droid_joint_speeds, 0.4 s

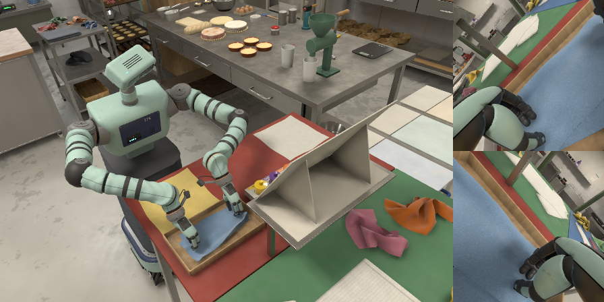R joints 109 44 -100 79 -126 59 -127, 680 -96 857, 0 0 -100, 100 5 0, 10, tips 13 28 104, 17 50 105, 4 51 105. L joints 88 44 -66 87 75 -91 96, 655 100 858, 1 0 -100, -100 -8 -1, 20, tips 13 -23 105, 18 -56 105, 3 -55 105. Torso joints 153. Base. Camera 1370 -368 1828, -66 43 -62, 59 80 -7

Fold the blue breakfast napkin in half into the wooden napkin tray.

[0.05, 0.04, 0.01, 0.04, 0.04, 0.04, -0.04, 0.86, 0.000, 0.000, 0.000, 0.001, 0.000, 0.001, 0.000, -0.003, 0.001, 0.02, 0.02, 0.01, 0.02, 0.04, -0.03, 0.01, 0.72, 0.000, 0.000, 0.000, 0.000, 0.000, 0.000, 0.000, 0.000, 0.000, 0.000, 0.000, 0.000, 0.000]
